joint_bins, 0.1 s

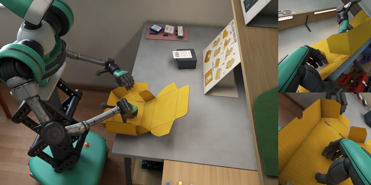R joints 32 30 -45 91 67 -72 -53, 426 -63 819, 0 -7 -100, 1 100 -7, 47, tips 15 16 124, 21 78 125, 4 77 125, -12 78 122, -28 80 109. L joints -19 16 7 91 122 -57 -112, 381 182 810, 54 -60 -60, -41 43 -80, 45, tips 15 -17 124, 21 -77 125, 4 -77 125, -12 -78 122, -28 -80 109. Torso joints 322. Base. Camera 646 -1051 2000, -11 71 -70, 99 14 -1

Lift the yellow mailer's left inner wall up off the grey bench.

128 128 128 128 128 128 128 117 128 128 128 128 128 128 128 128 128 128 128 128 128 128 128 128 138 125 139 128 132 139 121 128 128 128 128 128 128 128 128 128 128 128 128 128 128 128 127 128 128 128
